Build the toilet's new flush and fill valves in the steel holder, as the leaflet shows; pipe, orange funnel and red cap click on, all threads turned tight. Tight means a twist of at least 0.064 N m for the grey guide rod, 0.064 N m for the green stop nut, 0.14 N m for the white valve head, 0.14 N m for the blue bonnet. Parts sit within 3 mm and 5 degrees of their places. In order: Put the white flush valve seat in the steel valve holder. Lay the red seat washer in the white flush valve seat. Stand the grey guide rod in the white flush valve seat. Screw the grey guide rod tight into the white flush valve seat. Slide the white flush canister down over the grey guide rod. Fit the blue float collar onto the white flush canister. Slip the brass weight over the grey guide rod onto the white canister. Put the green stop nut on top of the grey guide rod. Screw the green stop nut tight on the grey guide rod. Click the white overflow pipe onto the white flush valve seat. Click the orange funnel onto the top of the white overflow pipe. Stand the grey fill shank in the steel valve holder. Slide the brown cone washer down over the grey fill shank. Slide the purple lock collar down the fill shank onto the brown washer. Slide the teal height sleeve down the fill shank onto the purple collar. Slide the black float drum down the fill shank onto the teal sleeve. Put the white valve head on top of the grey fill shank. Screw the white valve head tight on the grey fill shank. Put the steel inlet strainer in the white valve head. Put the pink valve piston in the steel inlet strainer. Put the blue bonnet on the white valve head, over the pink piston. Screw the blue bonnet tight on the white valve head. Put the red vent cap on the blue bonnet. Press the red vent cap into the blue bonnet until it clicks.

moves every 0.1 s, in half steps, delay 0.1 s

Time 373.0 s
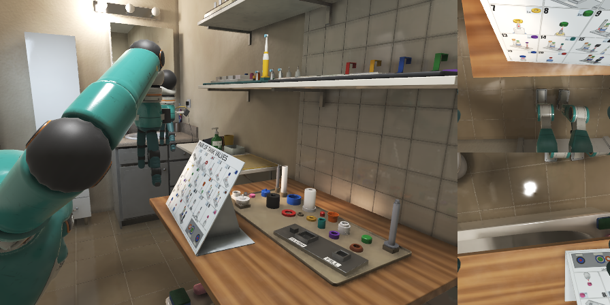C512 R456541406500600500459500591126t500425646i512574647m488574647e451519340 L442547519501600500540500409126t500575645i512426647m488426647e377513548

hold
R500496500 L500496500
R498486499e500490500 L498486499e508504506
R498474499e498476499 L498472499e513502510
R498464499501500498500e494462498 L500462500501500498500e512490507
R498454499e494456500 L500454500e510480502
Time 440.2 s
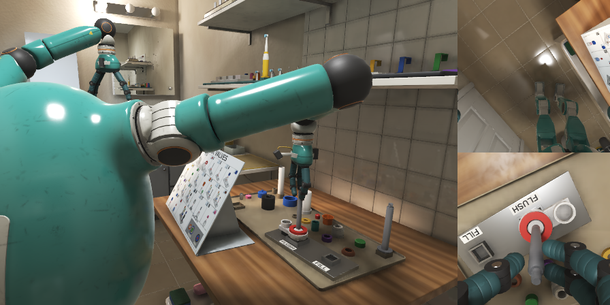C512 R552571456500600500459500591016t500483646i512515647m488516647e550494383 L387504524501600500598499482126t500575645i512426647m488426647e336480482

R504500501500390500500
R503500502500390500500
R503500502499390502500
R503500502497390501500
R501500503498390499500
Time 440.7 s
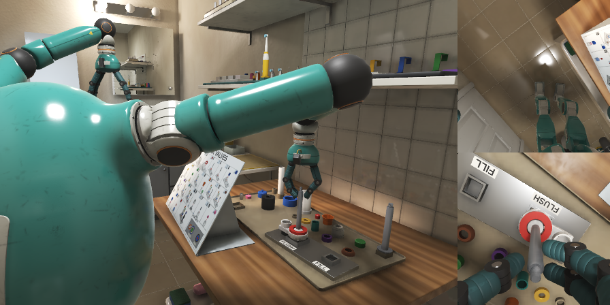C512 R552571456499600500402499521016t500483646i512515647m488516647e550494383 L387504524501600500598499482126t500575645i512426647m488426647e336480482

R501500503499390502500
R501500503499390502500
R499500504499390502500
R498500503500398500500
R499500502500438500500
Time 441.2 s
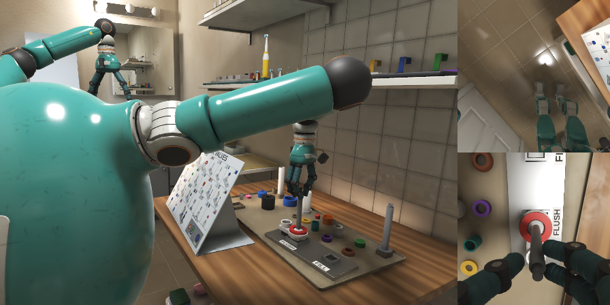C512 R552571457499600500432500427016t500483646i512515647m488516647e550495384 L387504524501600500598499482126t500575645i512426647m488426647e336480482

R500500500500478500500
hold
hold
R500500500500504500500t500505500i500495500m500496500
R500500500500508500500t500506500m500495500
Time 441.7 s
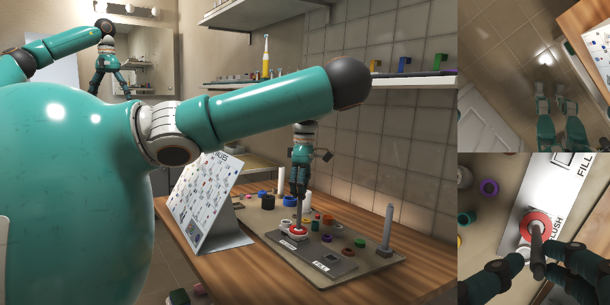C512 R552571457500600500446500416014t500484646i512515647m488515647e550495384 L387504524501600500598499482126t500575645i512426647m488426647e336480482

R500500500500520500500i500494500m500495500
R501500498500536500500t500506500i500494500m500495500
R501500498500566500500t500501500i500499500m500495500
R501500498501592498500t500502499i500498499m500498499
R499500497501604498500t500505497i500496498m500497498
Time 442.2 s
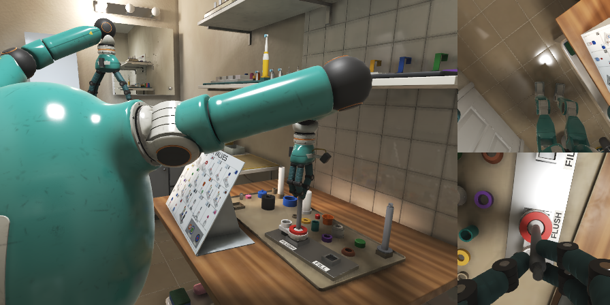C512 R553571457500600500418500443005t500488646i512510647m488510647e550495384 L387504524501600500598499482126t500575645i512426647m488426647e336480482

R501500496501606498500t500509496i500493497m500495497
R499500497500606500500t500509496m500494497
R498500496502608501500t500509496i500493497
R498500496501606498500
R497498498501606498500
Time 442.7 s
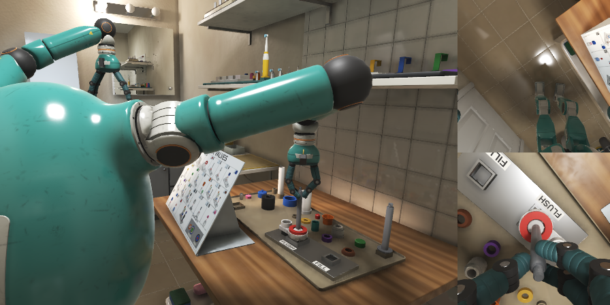C512 R552572456500600500413500548002t500490645i512509647m488509646e550494383 L387504524501600500598499482126t500575645i512426647m488426647e336480482

R497498501501606498500t500507497i500494498m500496499
R498500499501608498500m500495498
R496500499503608499500t500508496i500493497
R496500499503606499500m500494498
R497500501500606500500
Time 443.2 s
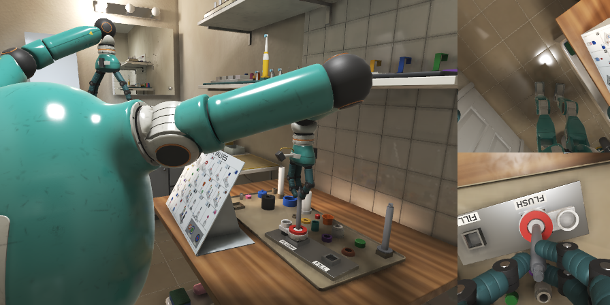C512 R551571456500600500485500599002t500490645i512509647m488510646e550494383 L388504524501600500598499482126t500575645i512426647m488426647e336480482

R498500503500606500500t500507498i500494498m500495499
R498500503501608498500t500506498i500495498m500496499
R499500502501608498500t500507497m500496498
R498500503503606499500t500508496i500494497m500495497
R498500503503606499500i500493497m500494497
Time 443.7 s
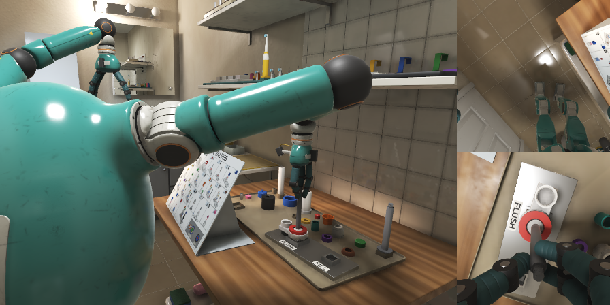C512 R551572456500600500576500565002t500490645i512509647m488510646e550494383 L387504524501600500598499482126t500575645i512426647m488426647e336480482

R499500502500606500500
R501500503500606500500
R502500504501606498500
R502500504501606498500
R502498504503608499500t500505498i500495498m500496499
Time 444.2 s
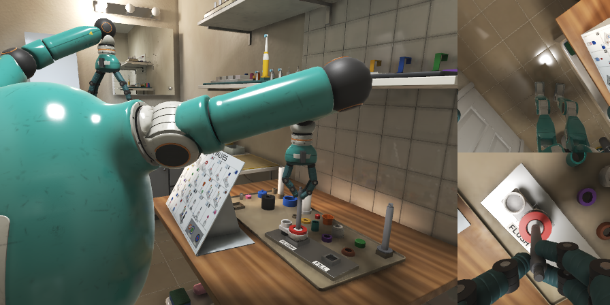C512 R551572457500600500592500461002t500490645i512509646m488510646e550495384 L387504524501600500598499482126t500575645i512426647m488426647e336480482

R503498502503608499500t500506498i500494498
R503500499501606498500i500495498
R503500499500598500500
R502500501500562500500t500508497i500494498m500495498
R500500500500522500500t500506497i500495498m500496498
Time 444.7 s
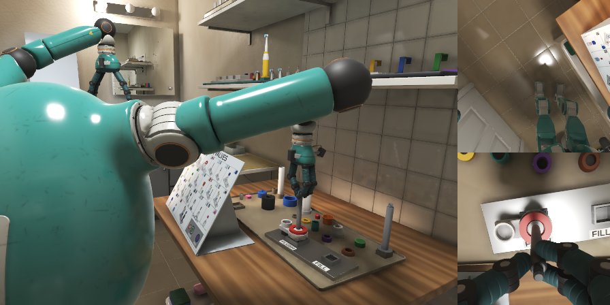C512 R552572458500600500530500405003t500490645i512509647m488510646e550496384 L387504524501600500598499482126t500575645i512426647m488426647e336480482

hold
hold
R500498500500498500500t500504498i500496498m500497499
R500498500500494500500t500501500i500499500m500499500
R500498500500484500500t500499500i500501500m500501500
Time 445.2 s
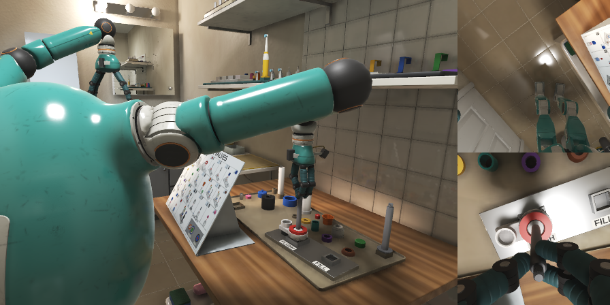C512 R552572457500600500529500404003t500490645i512509647m488510646e550496384 L387504524501600500598499482126t500575645i512426647m488426647e336480482

R500500500500468500500t500498500i500502500m500502500
R497500501500436500500t500497500i500503500m500504500
R497500501500406500500t500496500i500504500m500505500
R497500498499392502500t500496500i500505500m500506500
R497500498497390501500m500504500
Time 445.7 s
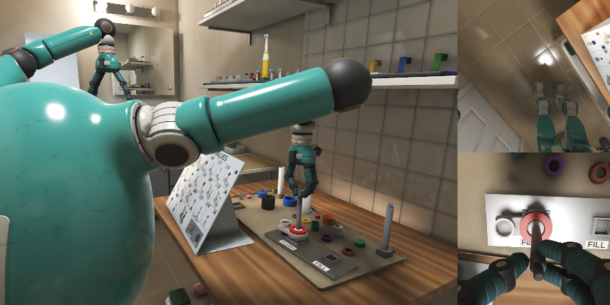C512 R551572457500600500577500436012t500485646i512514647m488514646e550495384 L387504524501600500598499482126t500575645i512426647m488426647e336480482

R497500498497390501500i500502500m500502500
R499500497499390502500t500499500m500499500
R499500497499390502500m500499500
R499500497499390502500
R501500496499390502500
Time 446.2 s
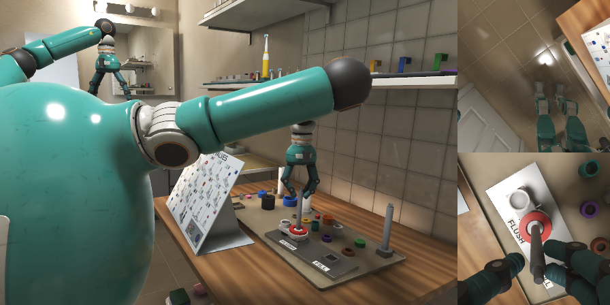C512 R551572457500600500590500543016t500483646i512516647m488516646e550495384 L387504524501600500598499482126t500575645i512426647m488426647e336480482

R501500496500390500500
R502500497500388500500
R502500497499388502500
R503500499499390502500
R503500499499390502500
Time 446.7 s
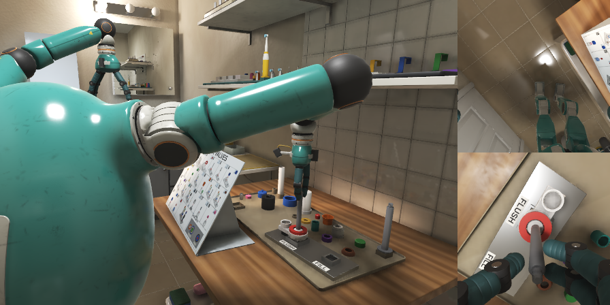C512 R551572456499600500507500600016t500483646i512516647m488516646e550494383 L387504524501600500598499482126t500575645i512426647m488426647e336480482

R503500499497390501500
R503500499498390499500
R504500501500390500500
R504500501499390502500
R503500502499390502500
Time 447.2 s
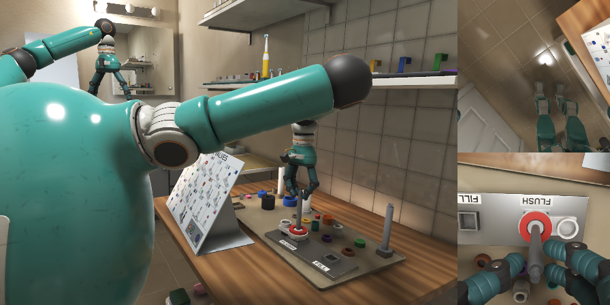C512 R552572456500600500418500557016t500483646i512516647m488516646e550494383 L387504524501600500598499482126t500575645i512426647m488426647e336480482

R502500504499390502500
R501500503500390500500
R501500503500390500500
R501500503497390501500
R501500503497388501500
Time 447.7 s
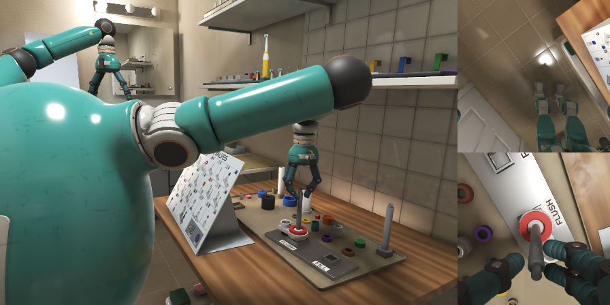C512 R553572457500600500410500457016t500483646i512516647m488516646e550495384 L387504524501600500598499482126t500575645i512426647m488426647e336480482

R499500504500390500500
R498500503500398500500
R499500502500436500500
R500500500500478500500
hold
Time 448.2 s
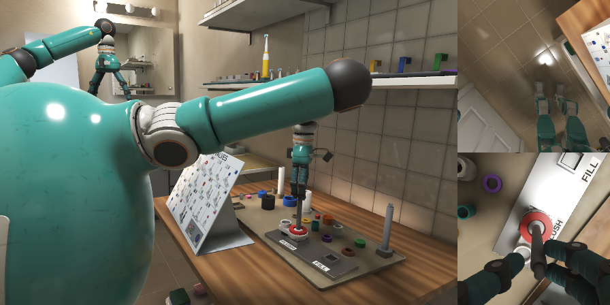C512 R552572457500600500459500409016t500483646i512516647m488516646e550496384 L387504524501600500598499482126t500575645i512426647m488426647e336480482

hold
R500500500500504500500t500505500i500494500m500496500
R500500500500508500500
R500500500500520500500t500505500i500494500m500495500
R500500500500536500500t500505500i500494499m500495500
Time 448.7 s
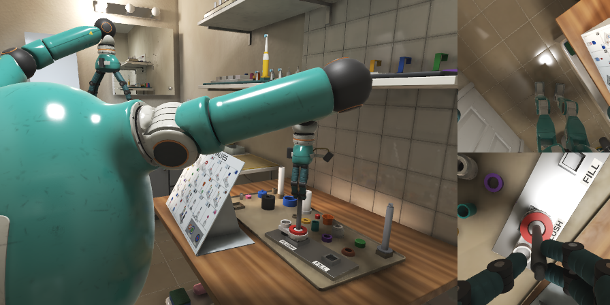C512 R552572457500600500452500412007t500488646i512511647m488513647e550496384 L387504524501600500598499482126t500575645i512426647m488426647e336480482

R501500498500566500500t500505500i500494500m500495500
R502500497500596500500t500502499i500498499m500499499
R501500496501608498500t500504497i500496498m500497498
R501500496501608498500t500508496i500494497m500495498
R499500497503610499500t500509496i500494497m500494498
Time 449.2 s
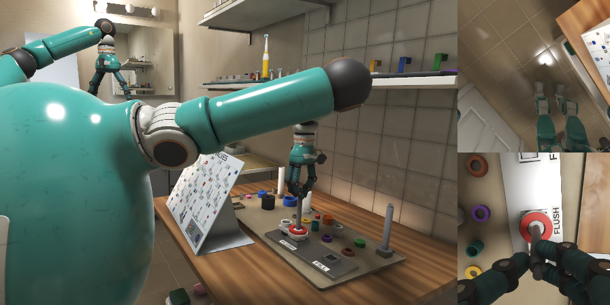C512 R553572456500600500403500477003t500489645i512509647m488511646e550495383 L388504524501600500598499482126t500575645i512426647m488426647e336480482

R498500496503610499500i500494497
R498500496500610500500i500493497
R498500499500610500500m500494498
R497500501501610498500
R496500499501610498500
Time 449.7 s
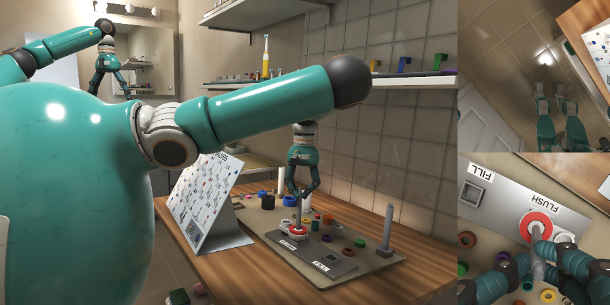C512 R552572456500600500432500573002t500490645i512509646m488510646e550494383 L388504524501600500598499482126t500575645i512426647m488426647e336480482

R497500498501610498500
R496500499503608499500
R496500502503608499500
R496500502500610500500
R498500503500610500500
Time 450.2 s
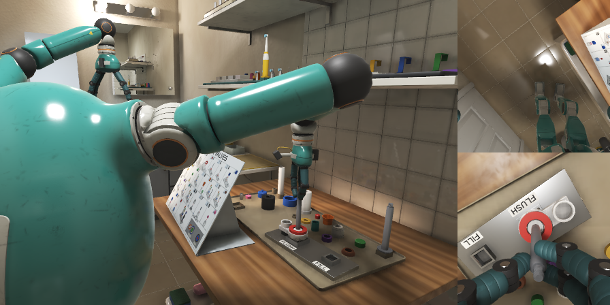C512 R551572456500600500527500596002t500490645i512509646m488510646e550494383 L387504524501600500598499482126t500575645i512426647m488426647e336480482

R498500503501610498500
R499500502501610498500
R499500502503610499500
R499500504503610499500
R499500504500610500500
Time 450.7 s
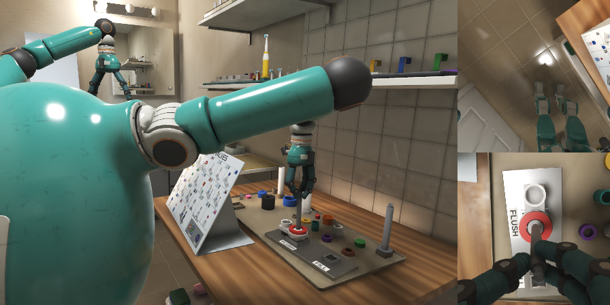C512 R551572457500600500597500525002t500490645i512509646m488510646e550495383 L387504524501600500598499482126t500575645i512426647m488426647e336480482

R502500504500610500500
R502500504501610498500
R503500502501610498500
R503500502501610498500
R502500501503610499500
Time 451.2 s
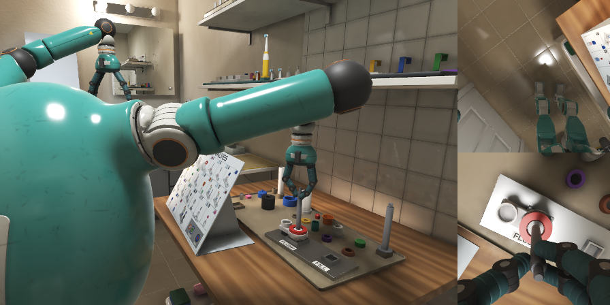C512 R551572457500600500577500437002t500490645i512509646m488510646e551497384 L387504524501600500598499482126t500575645i512426647m488426647e336480482

R503500499503602499500
R503498499500564500500
hold
Rt500505498i500496499m500496498
hold
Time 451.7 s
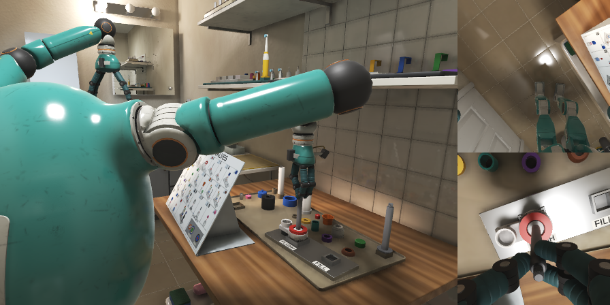C512 R552572457499600500529500404002t500490645i512509647m488510646e551496384 L388504524501600500598499482126t500575645i512426647m488426647e336480482

Rt500504499i500497499m500497499
R500500500500498500500t500502499i500499499m500499499
R500500500500494500500t500499500i500501500m500501500
R498500499500484500500t500498500i500502500m500502500
R498500499500468500500t500497500i500503500m500503500
R497500501500438500500t500496500i500504500m500504500
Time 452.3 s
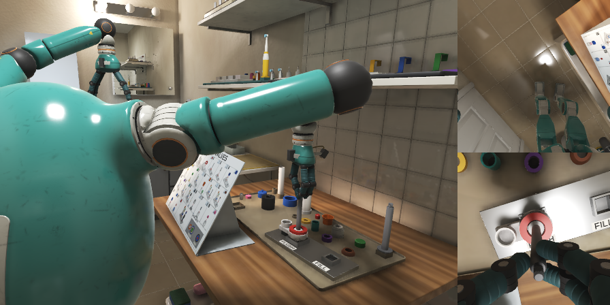C512 R552572457499600500538500407006t500488646i512511647m488512646e551496384 L387504524501600500598499482126t500575645i512426647m488426647e336480482

R497500501500410500500t500496500i500505499m500505500
R497500498499396502500
R497500498497392501500t500498500i500502500m500502500
R497500498498392499500
R499500497499394502500m500499500
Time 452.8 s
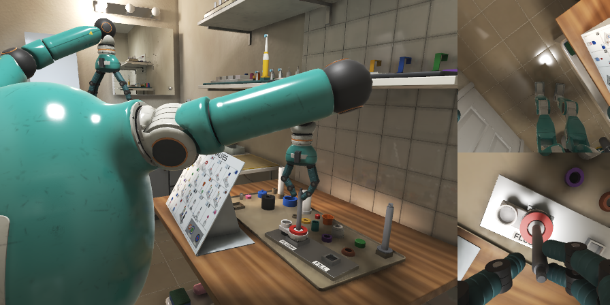C512 R551572457500600500598500481016t500483646i512516647m488517646e550496384 L387504524501600500598499482126t500575645i512426647m488426647e336480482

R499498497499394502500
R499500497499392502500
R501500496499394502500
R501500496499394502500
R502500497500392500500
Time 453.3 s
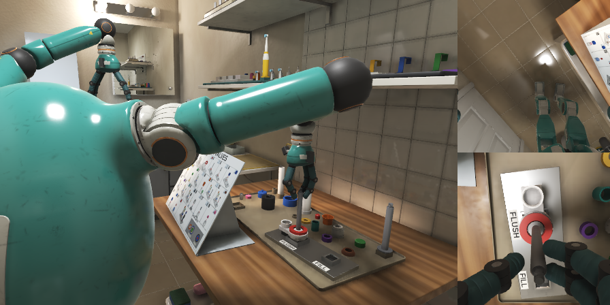C512 R551572456499600500576500565016t500483646i512516647m488516646e550495383 L387504524501600500598499482126t500575645i512426647m488426647e336480482

R502500497500392500500
R502500497497394501500
R503500499497394501500
R504500501499392502500
R504500501499392502500
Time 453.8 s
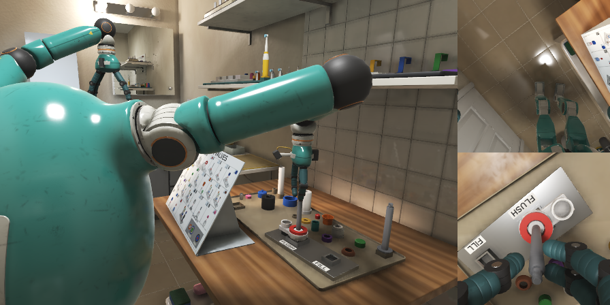C512 R551572456500600500485500599016t500483646i512516647m488516646e550494383 L387504524501600500598499482126t500575645i512426647m488426647e336480482

R503500499500392500500
R502500501500394500500
R503500502499394502500
R503500502499392502500
R503500502500392500500
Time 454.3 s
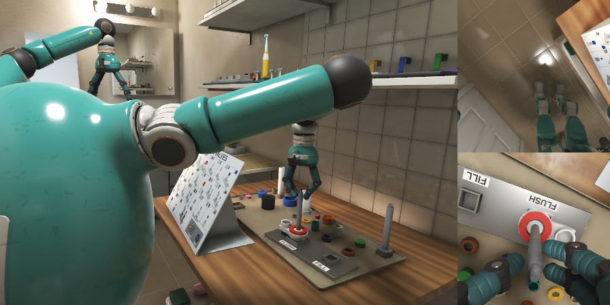C512 R552572456499600500408499539016t500483646i512516647m488516646e550494383 L387504524501600500598499482126t500575645i512426647m488426647e336480482

R501500503498394499500
R501500503497394501500
R499500504499392502500
R499500504499392502500
R499500502500400500500
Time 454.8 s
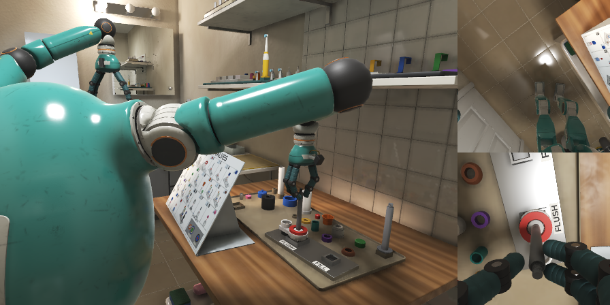C512 R553572457499600500419500442016t500483646i512516647m488516646e550496384 L387504524501600500598499482126t500575645i512426647m488426647e336480482

R499500502500438500500
hold
hold
hold
R500500500500504500500t500505500i500495500m500496500
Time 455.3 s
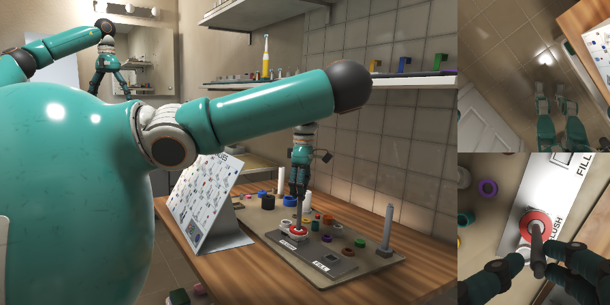C512 R552572457499600500445500416016t500483646i512516647m488516646e551496384 L387504524501600500598499482126t500575645i512426647m488426647e336480482

R501500498500508500500
R501500498500520500500t500505500i500495500m500495500
R501500498500536500500t500505500i500494500m500495500
R501500498501562498500t500505500i500494500m500495500
R501500498501586498500t500500499i500494500m500498500
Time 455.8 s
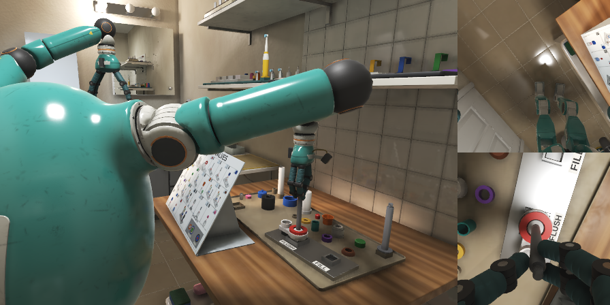C512 R553572457500600500423500436004t500489646i512510648m488511647e550496384 L387504524501600500598499482126t500575645i512426647m488426647e336480482

R499500497501598498500t500504498i500497498m500498499
R499502497500600500500t500510495i500493496m500494497
R499502497502598501500t500515493i500491495m500491496
R499500497501598498500t500516493i500489495m500490496
R498500496501600498500t500510496i500492497m500493498
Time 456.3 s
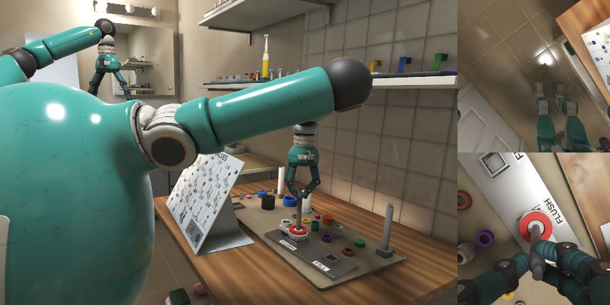C512 R553572456499600500401499514002t500490645i512509647m488509646e550495383 L388504524501600500598499482126t500575645i512426647m488426647e336480482

R497500498501600498500t500510496m500493497
R497500498500600500500
R497500501502600501500
R497500501503600499500
R496500499501596498500
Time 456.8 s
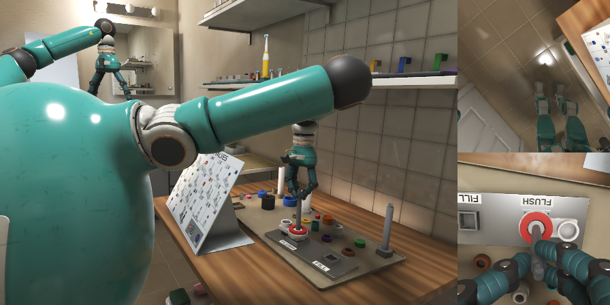C512 R552572456499600500454499589002t500490645i512509647m488509646e550494383 L388504524501600500598499482126t500575645i512426647m488426647e336480482

R497500501500578500500
R499500502500558500500
R499500502500550500500
R497500501501548498500
R497500501501548498500
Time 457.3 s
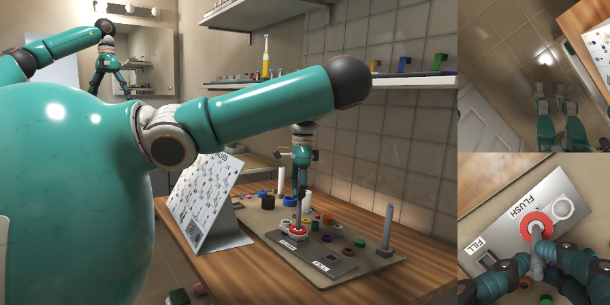C512 R551572456500600500521500598002t500490645i512509647m488509646e550494383 L388504524501600500598499482126t500575645i512426647m488426647e336480482

R499500502500548500500
R499500502500548500500
R499500502500548500500
R500502500500548500500
R499502502501548498500
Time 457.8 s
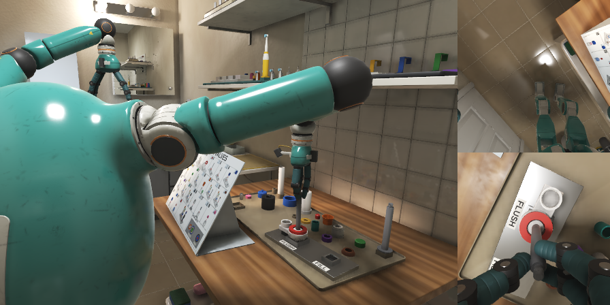C512 R551572456499600500558500581002t500490645i512509647m488509646e550495383 L387504524501600500598499482126t500575645i512426647m488426647e336480482

R499500502501548498500
R499500502502548501500
R501500503502548501500
R502500501500546500500
R499500502500536500500
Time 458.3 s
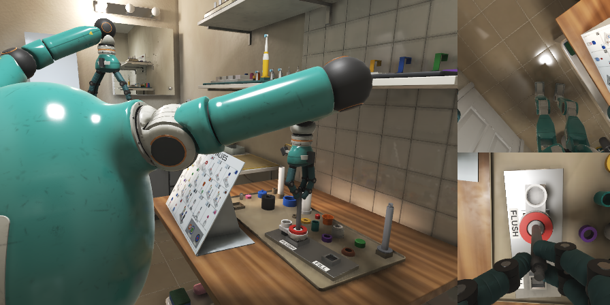C512 R551572456499600500588500547001t500491645i512507646m488510646e550495383 L387504524501600500598499482126t500575645i512426647m488426647e336480482

R499500502500524500500t500512494i500492496m500491496
R500500500500496500500m500490496
hold
hold
hold
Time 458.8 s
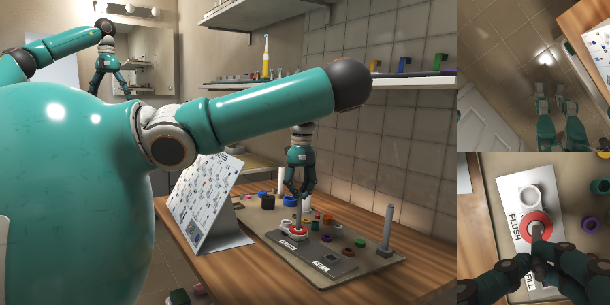C512 R551572456499600500592501540000t500491645i512507646m488510646e550496383 L387504524501600500598499482126t500575645i512426647m488426647e336480482

hold
R500500500500518500500
R500500500500534500500
R500500500500526500500
Rt500513494i500491496m500488495
hold
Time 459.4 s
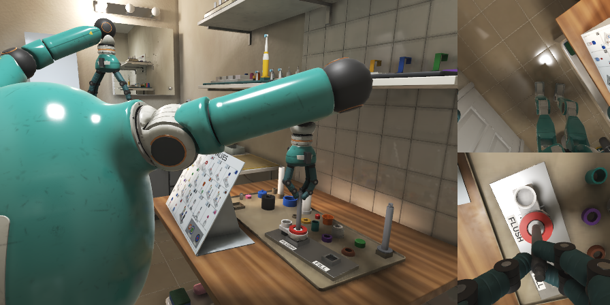C512 R551572456499600500597501524000t500491645i512507646m488510646e550496383 L387504524501600500598499482126t500575645i512426647m488426647e336480482

hold
Rt500507497i500496498m500494498
R500502500t500499500i500501500m500499500
R500504500t500498500i500502500m500501500
R500506500t500497500i500503500m500503500
R500508500t500497500i500504500m500504500
R500510500t500492500i500511501m500509500
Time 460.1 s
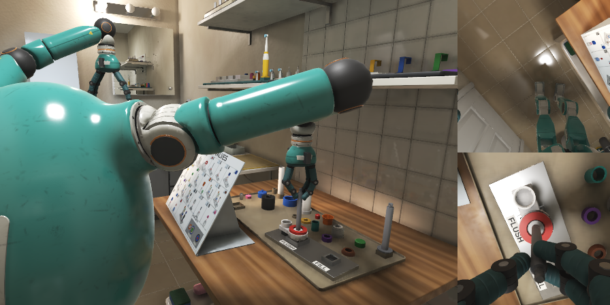C512 R551573456499600500597501524006t500488645i512509646m488513647e550496384 L387504524501600500598499482126t500575645i512426647m488426647e336480482

Rt500491500i500514501m500511500
Ri500510501m500508500
Ri500504500m500502500
hold
R502498501t500495500i500504500m500502500
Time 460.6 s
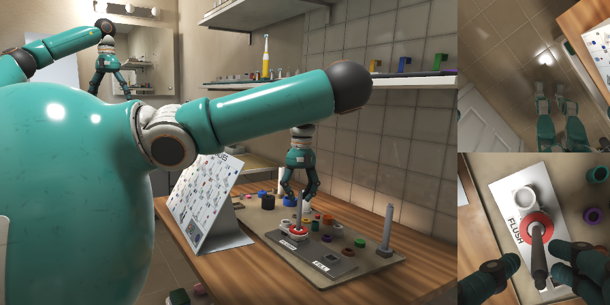C512 R551574456499600500597501524025t500479645i512521647m488522647e551496384 L387504524501600500598499482126t500575645i512426647m488426647e336480482

R502480501t500487500i500513500m500511500
R499462502t500486500i500514500m500513500
R501454503500498500500
R502458508498494499500
R510468528496482499500
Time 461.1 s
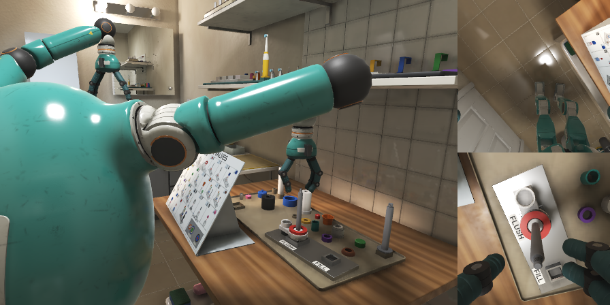C512 R551565457500600500597500526053t500465645i512535647m488534647e550494383 L387504524501600500598499482126t500575645i512426647m488426647e336480482

R518480553494468498500
R525496570491452496500
R527506578487440494500
R524514579487436491500
R523520578489436488500
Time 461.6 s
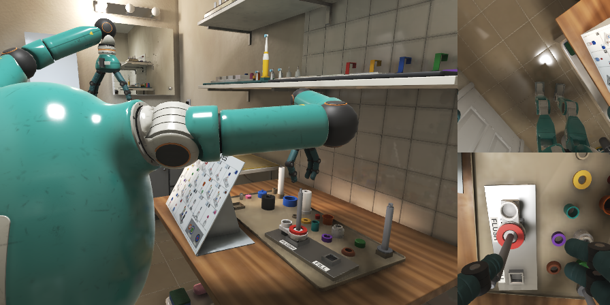C512 R557564476505600492574501567054t500464645i512535647m488535647e552517406 L388504524501600500598499482126t500575645i512426647m488426647e336480482

R522528575492436487500
R523534573492434487500
R524536572494434487500
R524538572497436486500
R526540573497436486500
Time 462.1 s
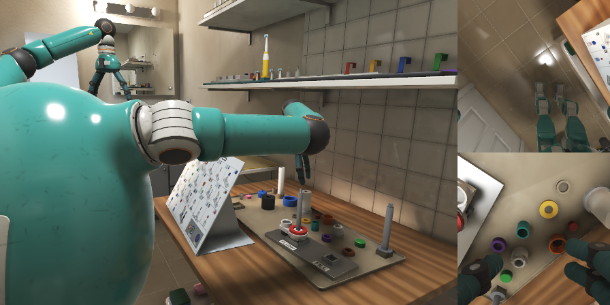C512 R564573496522597494522501597054t500464645i512535647m488535647e546524425 L387504524501600500598499482126t500575645i512426647m488426647e336480482

R526542573498434484500e479510539
R526544575503434485500
R528542577504438486500
R527538571503446488500
R524530562504456491500
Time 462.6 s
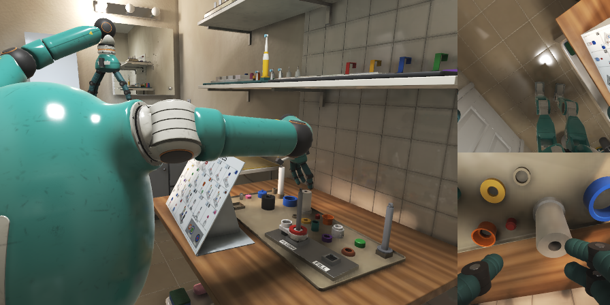C512 R571584519533593513461501592054t500464645i512535647m488535647e539528436 L388504524501600500598499482126t500575645i512426647m488426647e336480482

R514516536503474495500
hold
hold
hold
R501502498
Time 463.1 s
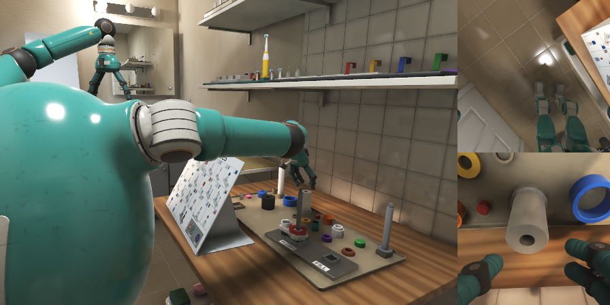C512 R572585521534593517455501589054t500464645i512535647m488535647e537529438 L387504524501600500598499482126t500575645i512426647m488426647e336480482

hold
R500502500
R500502500
hold
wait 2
R500508493
